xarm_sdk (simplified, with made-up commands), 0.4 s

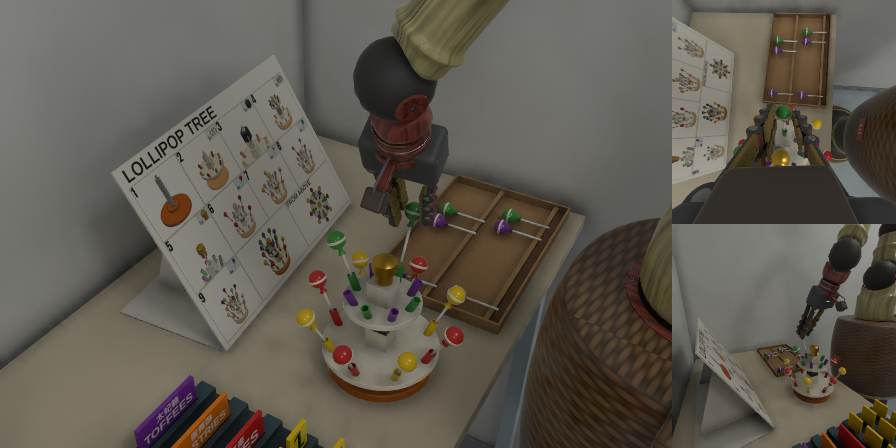R 399 40 224, 18 -44 -88, -95 -30 -5, 26. Base. Camera -51 712 788, 53 -61 -59, -76 -65 0
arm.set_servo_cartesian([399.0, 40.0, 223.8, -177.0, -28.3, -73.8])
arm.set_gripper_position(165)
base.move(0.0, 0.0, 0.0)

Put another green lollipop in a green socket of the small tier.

arm.set_servo_cartesian([400.2, 38.5, 223.1, -177.0, -28.3, -73.8])
arm.set_gripper_position(129)
